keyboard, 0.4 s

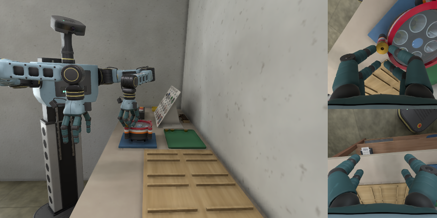R -307 260 634, 2 100 -1, -1 1 100, 87, tips 19 -52 131, 19 52 131, -19 52 131, -19 -52 131. L -164 296 891, 1 100 0, 63 0 78, 21, tips 19 19 131, 19 -19 131, -19 -11 129, -19 11 128. Base. Camera 422, 1 23 97, 100 -5 0

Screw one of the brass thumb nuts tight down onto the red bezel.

L> a10 f1 s6 e37 x16 thumb 0 -6 -3 index 0 8 -4 middle 0 7 -4 ring 0 -8 -3
